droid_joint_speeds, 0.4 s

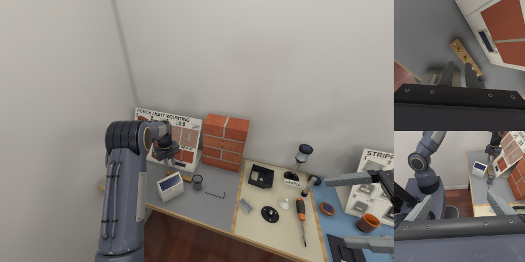R joints -31 -14 -32 101 29 92 89, 304 -171 443, -1 83 -55, 100 2 1, 110. L joints 3 46 -22 70 1 61 31, 565 352 101, 0 -8 -100, 76 -64 5, 22. Torso joints 517. Base. Camera 55 29 746, 76 27 -59, 33 -94 0

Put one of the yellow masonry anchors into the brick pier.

[0.00, 0.00, 0.00, 0.00, 0.00, 0.00, 0.00, 0.00, -0.02, 0.18, -0.02, -0.07, -0.11, -0.13, -0.04, 0.80, 0.000, 0.000, 0.000, 0.000]
